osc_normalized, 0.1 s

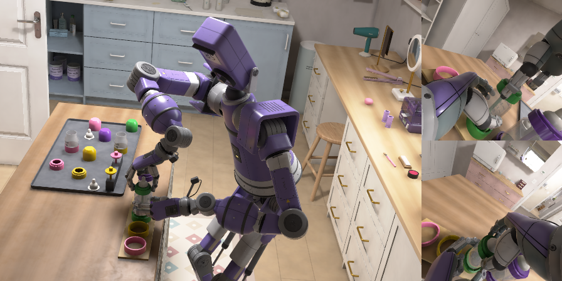R 450 62 139, 0 0 -100, 83 -55 0, 51, tips 15 13 124, 24 78 126, 6 78 125, -10 43 56. L 447 67 79, 31 -90 -31, -94 -33 0, 49, tips 15 -16 124, 24 -79 126, 6 -79 126, -10 -43 55. Base. Camera 1128 1507 1155, -48 -75 -46, -86 49 10

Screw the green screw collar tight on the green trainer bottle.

[0.000, 0.000, 0.000, 0.001, 0.000, 0.297, -0.12, 0.000, -0.012, 0.000, 0.000, 0.000, 0.000, 0.000, 0.010, 0.001, 0.000, 0.000, 0.000, 0.000, 0.000, 0.000, 0.000, 0.000, 0.000, 0.29, 0.000, 0.000, 0.000, 0.000, 0.000, 0.000, 0.000, 0.000, 0.000, 0.000, 0.000, 0.000, 0.000, 0.000, 0.000]
